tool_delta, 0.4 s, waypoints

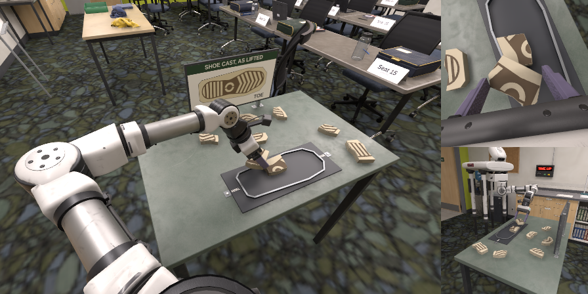R 126 491 473, 53 83 15, 28 0 -96, 88. Base. Head -9 44. Camera 578, 0 70 72, 100 0 0

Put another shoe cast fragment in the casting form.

R535540529470500545484 B500500500
